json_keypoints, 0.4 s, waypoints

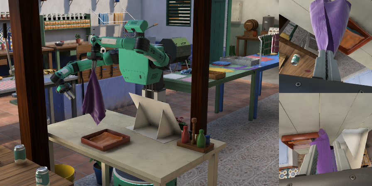R 610 -221 205, -12 74 -67, -99 -15 1, 30. L 573 -6 441, 32 13 -94, -42 91 -1, 2. Base. Camera 2298 1907 887, -74 -63 -24, -65 76 -1
{"right": {"points": [624.2, -309.7, 285.1, 634.8, -217.8, 204.8, 585.7, -225.1, 205.2]}, "left": {"points": [534.5, -22.1, 553.7, 568.5, 3.7, 441.0, 577.5, -16.1, 441.3]}, "base": [0.0, 0.0, 0.000]}

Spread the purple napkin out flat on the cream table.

{"right": {"points": [624.1, -309.2, 285.4, 634.8, -217.5, 204.9, 585.6, -224.9, 205.3]}, "left": {"points": [544.3, -30.8, 556.7, 566.8, -1.6, 442.1, 579.5, -17.1, 442.4]}}
